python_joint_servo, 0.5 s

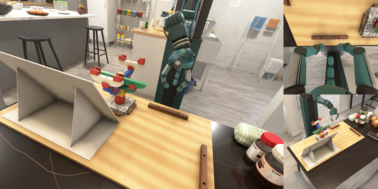R joints 5 1 103 35 -84 120, 419 33 172, 0 -1 -100, -54 -84 1, 43, tips 0 -30 152, 25 15 152, -26 15 152. Torso joints 831. Base. Camera 977 51 444, -81 -23 -54, -34 93 12
arm.servo_j([0.086, 0.017, 1.794, 0.606, -1.469, 2.095])
arm.gripper.move(0.043)
arm.move_thumb(0.000, -0.030, 0.152)
arm.move_index(0.025, 0.015, 0.152)
arm.move_middle(-0.026, 0.015, 0.152)
torso.move(0.831)
base.move(0.000, 0.000, 0.000)

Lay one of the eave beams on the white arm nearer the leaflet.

arm.servo_j([0.075, 0.041, 1.399, 0.672, -1.167, 1.867])
arm.move_thumb(0.000, -0.029, 0.152)
arm.move_index(0.026, 0.015, 0.152)
